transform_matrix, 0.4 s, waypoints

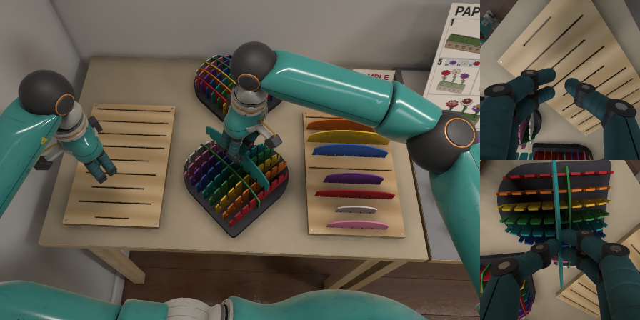R 429 205 148, -6 6 -100, -77 64 9, 0, tips 0 -7 144, 12 7 146, -12 7 146. L 358 481 141, 1 0 -100, 64 77 1, 10, tips 0 14 146, 12 -13 146, -12 -13 147. Base. Camera 58 170 819, 46 5 -89, 12 -99 1
right matrix: -0.640 -0.766 -0.063 0.429 -0.768 0.638 0.057 0.205 -0.004 0.085 -0.996 0.148; gripper: 0.000; thumb: 0.000 -0.007 0.144; index: 0.012 0.007 0.146; middle: -0.012 0.007 0.146
left matrix: -0.769 0.639 0.011 0.358 0.639 0.769 0.002 0.481 -0.008 0.008 -1.000 0.141; gripper: 0.010; thumb: 0.000 0.014 0.146; index: 0.012 -0.013 0.146; middle: -0.012 -0.013 0.147
base: 0.000 0.000 0.000

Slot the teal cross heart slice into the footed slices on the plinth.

right matrix: -0.641 -0.765 -0.064 0.429 -0.768 0.639 0.049 0.205 0.003 0.081 -0.997 0.128; thumb: 0.000 0.012 0.134; index: 0.012 -0.007 0.139; middle: -0.012 -0.008 0.139
left matrix: -0.769 0.639 0.011 0.359 0.639 0.769 0.002 0.481 -0.007 0.008 -1.000 0.141; middle: -0.012 -0.012 0.146
